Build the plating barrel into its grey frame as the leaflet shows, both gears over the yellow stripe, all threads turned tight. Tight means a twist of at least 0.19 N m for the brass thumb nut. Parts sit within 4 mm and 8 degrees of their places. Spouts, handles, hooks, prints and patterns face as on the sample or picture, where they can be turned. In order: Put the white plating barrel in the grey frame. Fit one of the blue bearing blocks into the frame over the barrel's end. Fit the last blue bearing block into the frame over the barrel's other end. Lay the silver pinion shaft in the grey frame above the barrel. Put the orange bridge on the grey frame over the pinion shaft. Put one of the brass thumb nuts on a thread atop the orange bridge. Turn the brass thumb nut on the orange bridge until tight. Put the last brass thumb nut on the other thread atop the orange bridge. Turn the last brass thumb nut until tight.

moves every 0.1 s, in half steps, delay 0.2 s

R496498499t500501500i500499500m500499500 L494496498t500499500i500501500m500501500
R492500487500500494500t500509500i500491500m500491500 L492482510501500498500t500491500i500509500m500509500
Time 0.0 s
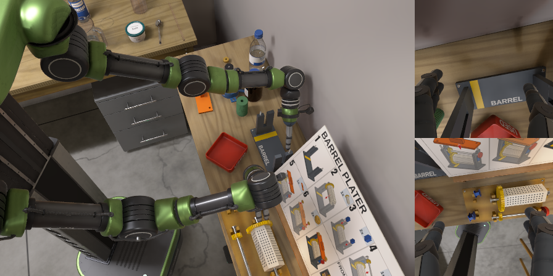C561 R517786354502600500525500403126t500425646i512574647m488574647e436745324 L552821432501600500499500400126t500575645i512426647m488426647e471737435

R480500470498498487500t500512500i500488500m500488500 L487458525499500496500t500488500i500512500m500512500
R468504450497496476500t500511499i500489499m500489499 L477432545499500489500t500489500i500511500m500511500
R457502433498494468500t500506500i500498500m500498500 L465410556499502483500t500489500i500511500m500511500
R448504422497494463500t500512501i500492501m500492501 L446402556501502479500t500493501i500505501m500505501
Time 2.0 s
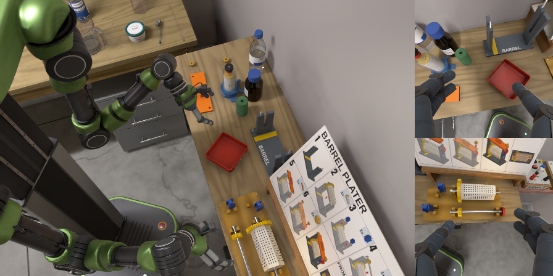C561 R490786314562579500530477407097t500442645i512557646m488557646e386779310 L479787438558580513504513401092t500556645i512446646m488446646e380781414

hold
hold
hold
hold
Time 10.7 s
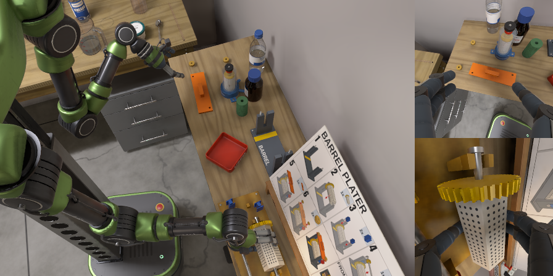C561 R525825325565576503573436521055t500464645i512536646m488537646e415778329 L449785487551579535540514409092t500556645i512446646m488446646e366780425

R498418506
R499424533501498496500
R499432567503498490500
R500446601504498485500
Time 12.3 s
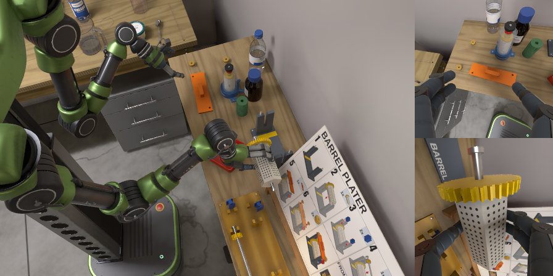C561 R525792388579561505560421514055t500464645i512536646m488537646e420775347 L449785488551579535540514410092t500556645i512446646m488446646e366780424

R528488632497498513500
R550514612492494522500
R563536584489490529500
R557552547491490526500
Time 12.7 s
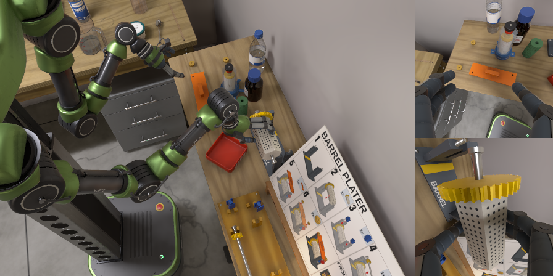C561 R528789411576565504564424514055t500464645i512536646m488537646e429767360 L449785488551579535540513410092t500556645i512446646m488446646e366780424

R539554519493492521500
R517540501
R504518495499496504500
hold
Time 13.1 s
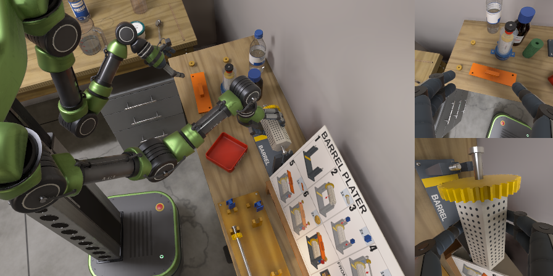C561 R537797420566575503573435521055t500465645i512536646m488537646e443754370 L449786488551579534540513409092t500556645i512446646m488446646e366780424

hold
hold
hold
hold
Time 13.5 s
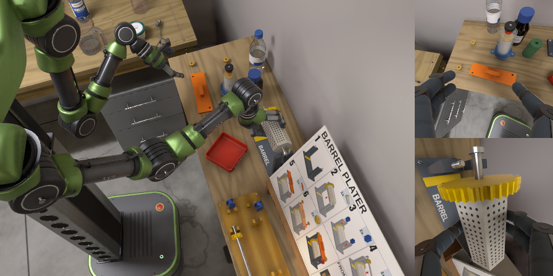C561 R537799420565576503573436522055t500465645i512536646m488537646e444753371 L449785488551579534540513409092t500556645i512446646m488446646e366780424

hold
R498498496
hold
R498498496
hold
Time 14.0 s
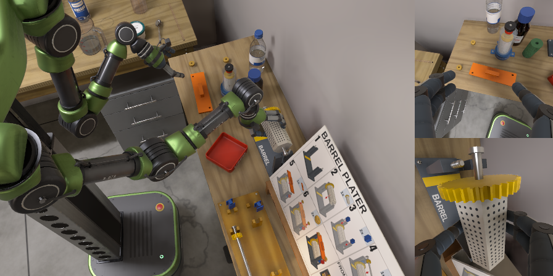C561 R537799420565576504573436522055t500465645i512536646m488537646e444753371 L449785488551579534540513409092t500556645i512446646m488446646e366780424

hold
R498508496
R497518497500502500500
R495528496
R497532497
R497538497
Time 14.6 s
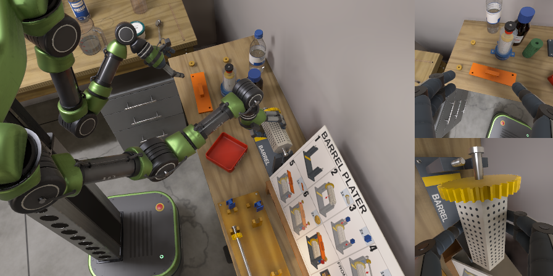C561 R537800420565576503573436522055t500465645i512536646m488537646e444753370 L449785488551579534540513409092t500556645i512446646m488446646e366780424

R497548497
R497558497
R497568497
R497570497
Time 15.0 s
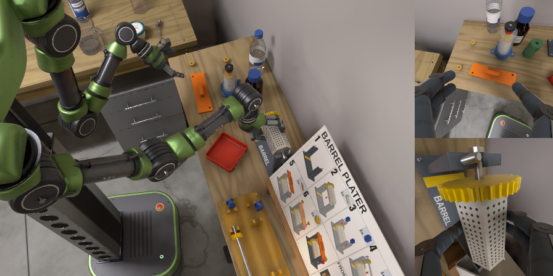C561 R537807420565576503574436521055t500465645i512536646m488537646e444753370 L449785488551579534540513409092t500556645i512446646m488446646e366780424

R497566497
R497552497
R497538497
R497522497
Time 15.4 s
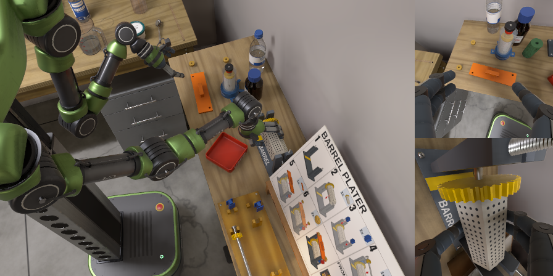C561 R537818420565576503574436521055t500465645i512536646m488537646e445752371 L449785488551579534540513409092t500556645i512446646m488446646e366780424

hold
hold
hold
Rt500511498i500490498m500490498
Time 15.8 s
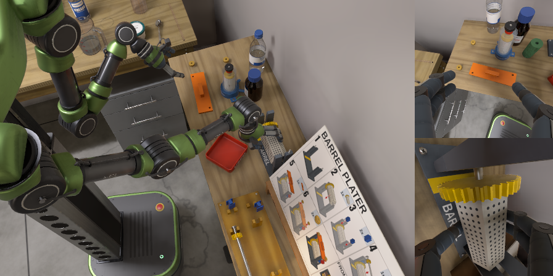C561 R537824420565576503573436521055t500465645i512536646m488537646e446751372 L449785488551579534540513409092t500556645i512446646m488446646e366780424

Rt500504500i500497500m500496500
Rt500499500i500501500m500501500
Rt500498500i500502500m500502500
Rt500497500i500503500m500503500
Rt500496500i500504500m500504500
Rt500489500i500510500m500510500
Ri500508500m500508500
hold
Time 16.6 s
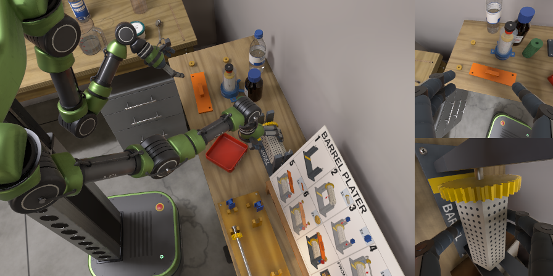C561 R537824420565576503574436521062t500461645i512540647m488540647e446751372 L449785488551579534540513409092t500556645i512446646m488446646e366780424

hold
R497494497
R484482497
R470464496
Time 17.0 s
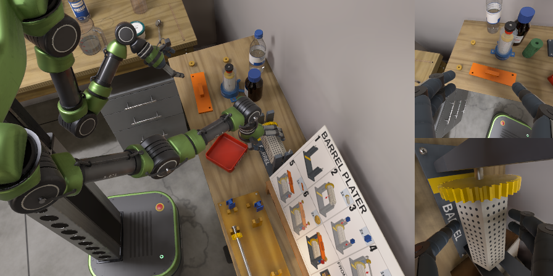C561 R537824420565576503574436521079t500451645i512547647m488548647e446751372 L449785488551579534540513409092t500556645i512446646m488446646e366780424

R454448496
R447440495
R449442496
R457452496
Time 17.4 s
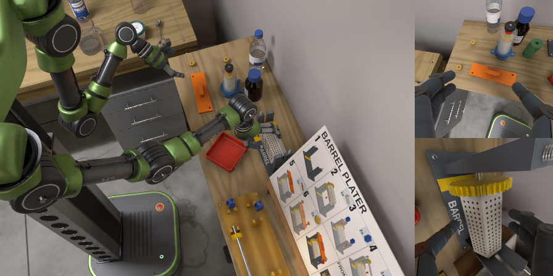C561 R533818419565576503574436521079t500451645i512548647m488548647e441756370 L449785488551579534540513409092t500556645i512446646m488446646e366780424

R471468497
hold
hold
hold
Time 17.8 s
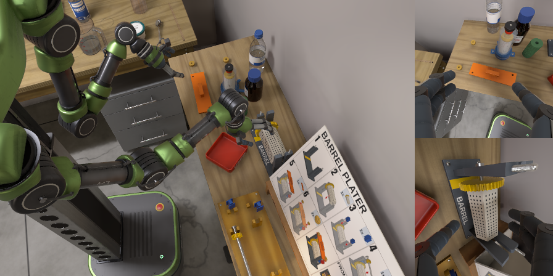C561 R526811419565576503573436521079t500451645i512548647m488548647e435761367 L449785488551579534540513409092t500556645i512446646m488446646e366780424

hold
hold
R493500486506508499500t500509500i500492500m500492500
R488502474513516500500t500513500i500488500m500488500
R482504456520528501500t500512500i500488500m500488500
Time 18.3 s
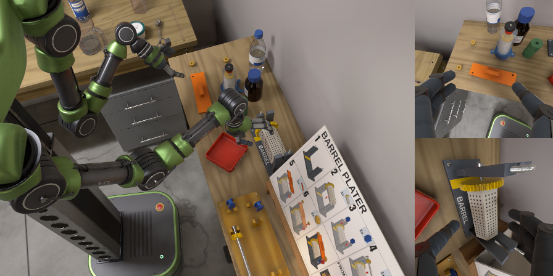C561 R526811419565576503574436521079t500451645i512548647m488548647e435761367 L449785488551579534540513409092t500556645i512446646m488446646e366780424

R479506447524534502500t500503500i500498500m500498500
R477506440527538502500t500508499i500494499m500494499
R477508437527540502500t500502500i500498500m500498500
R478506435527540502500t500508499i500493499m500493499
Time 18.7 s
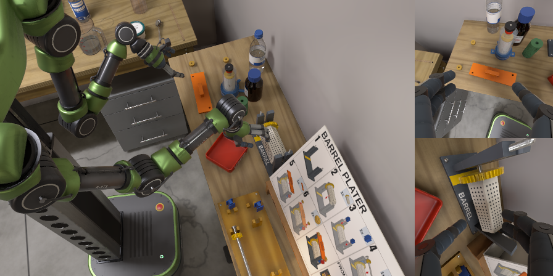C561 R524811414565576501576435506056t500463645i512537647m488537647e431766362 L449785488551579534540513409092t500556645i512446646m488446646e366780424

R482506433528540500500t500498501i500500501m500499501
R486506432528540500500
R489506429528540500500
R492504426528540500500m500501500
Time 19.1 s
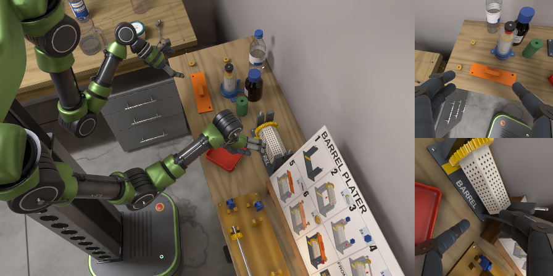C561 R520813403564576498574437478047t500468645i512532646m488532646e425771354 L449785488551579534540513409092t500556645i512446646m488446646e366780424

R496504424530540499500
R500506422528540497500
R503508422528540497500
R503510422528540497500
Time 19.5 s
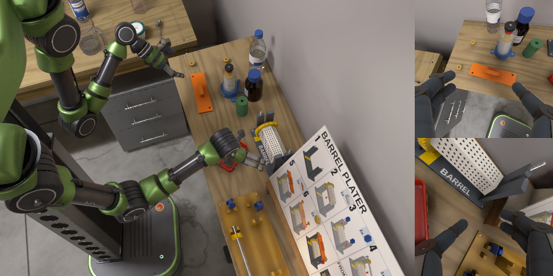C561 R519814391564577496566443452052t500465646i512534647m488534647e419776346 L449785488551579534540513409092t500556645i512446646m488446646e366780424

R503512424528540497500
R504514426528540497500
R503514427529540496500
R505516429529538496500
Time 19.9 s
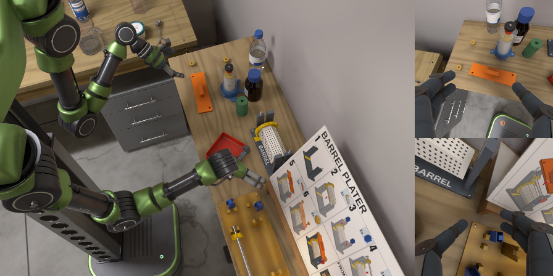C561 R520815378563577494552452429052t500465646i512534647m488534647e413778339 L449785488551579534540513409092t500556645i512446646m488446646e366780425

R502516432527538496500
R502514442523532498500
R501510454518526497500
R500508474
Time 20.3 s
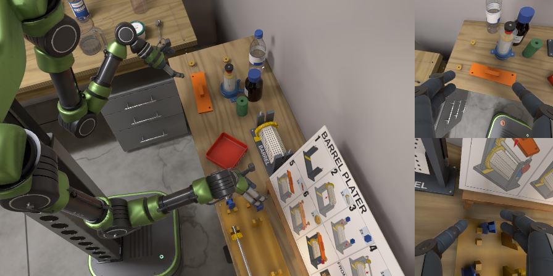C561 R521818366563577493533465412052t500465646i512534647m488534647e408780335 L449785487551579534540513409092t500556645i512446646m488446646e366780425

hold
hold
hold
R498498499
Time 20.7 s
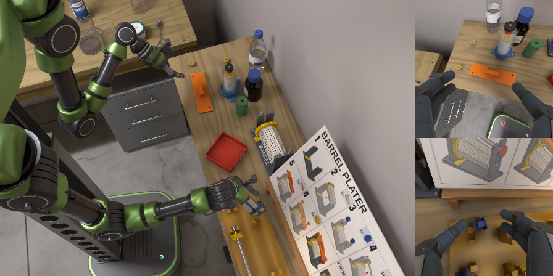C561 R521820361563577492522472407052t500465646i512534647m488534647e405780333 L449785487551579535540513409092t500556645i512446646m488446646e366780425

hold
R498504499t500505500i500494500m500495500
R498518499
R498530499t500505500i500494500m500494500
R498536499t500506500i500494500m500494500
R497538500t500506500i500494500m500494500
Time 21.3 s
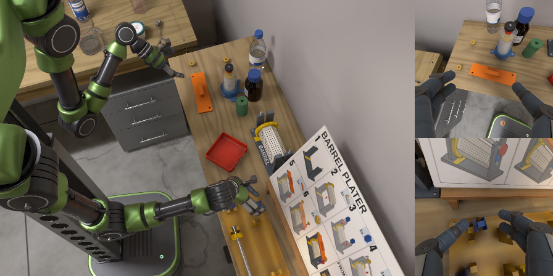C561 R521821361563577492522472407046t500468646i512531647m488531647e405780333 L449785487551579535540513409092t500556645i512446646m488446646e366780425

R497534500t500506500i500494500m500494500
R496528499t500506500i500494500m500494500
Rt500506500i500494500m500494500
Rt500506500i500494500m500494500
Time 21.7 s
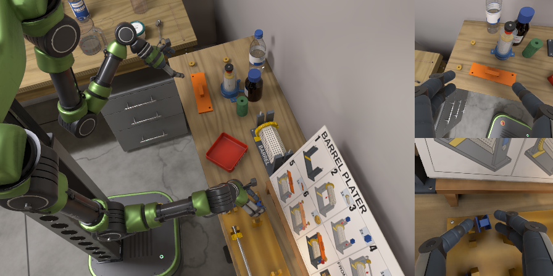C561 R521827361563577492522472407032t500475646i512524647m488524647e405780333 L449785487551579535540513409092t500556645i512446646m488446646e366780425

Rt500506500i500493500m500494500
Rt500501499i500498499m500497499
Rt500504498i500496498m500497498
Rt500508497i500494497m500495498
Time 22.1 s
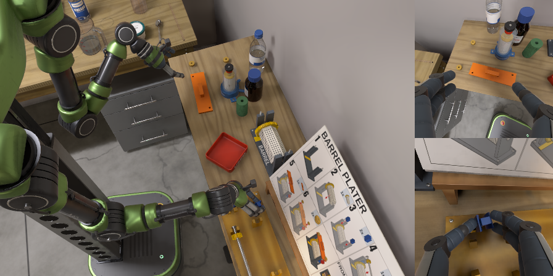C561 R521829361563577492522472407021t500480646i512518648m488519647e405781333 L449785487551579535540513409092t500556645i512446646m488446646e366780425

Rt500511496i500493497m500494498
Ri500493498
Rt500509497
hold
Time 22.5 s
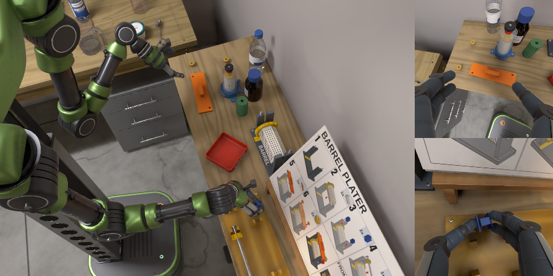C561 R521829361563577492522472407019t500481645i512517646m488518646e405781333 L449785487551579534540513409092t500556645i512446646m488446646e366780425

hold
hold
hold
R499498502
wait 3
R497478500
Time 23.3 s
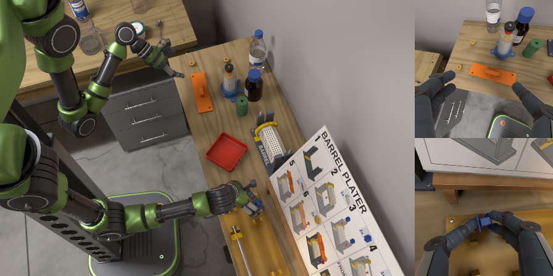C561 R521829361563577492522472407019t500482645i512517647m488518646e405781333 L449785487551579535540513409092t500556645i512446646m488446646e366780425

R499456502
R502432510
R508420522500502500500
R517414545500504500500
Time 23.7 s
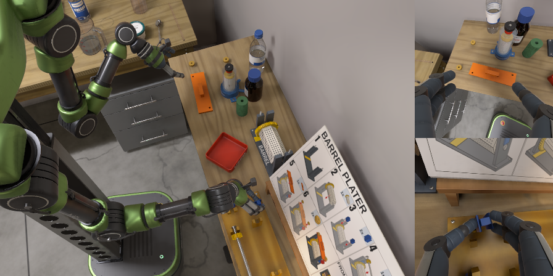C561 R521825361563577492522472407019t500482645i512517647m488518646e405781333 L449785487551579535540513409092t500556645i512446646m488446646e366780425

R526412566500506500500
R529410578500508500500
R528404583501508498500
R523400579503508500500
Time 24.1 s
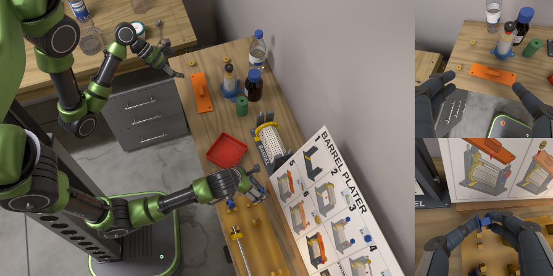C561 R524811369563577490520472406019t500482645i512517647m488518646e409780335 L449785487551579535540514410092t500556645i512446646m488446646e366780425

R521398575503508500500
R533412576502508501500
R550432581500510500500
R570464581500510500500
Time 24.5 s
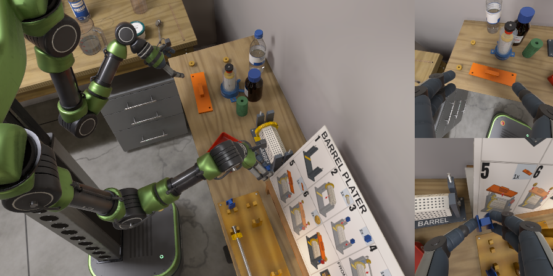C561 R529795382563577488515473405019t500482645i512517647m488518646e419776341 L449785488551579535540513409092t500556645i512446646m488446646e366780425

R579492573501508498500
R563518552503506500500
R540530530
R517528511
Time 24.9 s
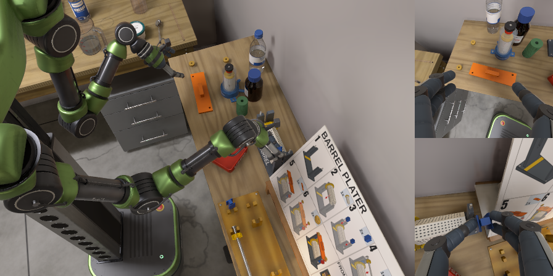C561 R540790395562577484510472404019t500482645i512517647m488518646e432769350 L449785488551579535540513410092t500556645i512446646m488446646e366780424

hold
hold
hold
hold
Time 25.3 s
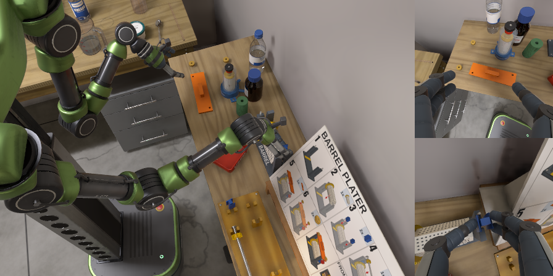C561 R544794398561577484509473404019t500482645i512517647m488518646e436766353 L449785488551579534540513409092t500556645i512446646m488446646e366780424

hold
R498506499
R500516497497500500500
R498524496
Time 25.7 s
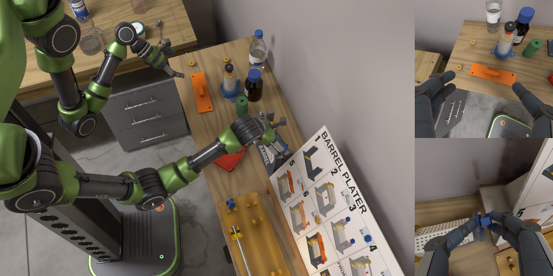C561 R544794398562577485509473404019t500482645i512517647m488518646e436766353 L449785488551579534540513409092t500556645i512446646m488446646e366780424

R497528497
R498536499
R497548500
R497556500
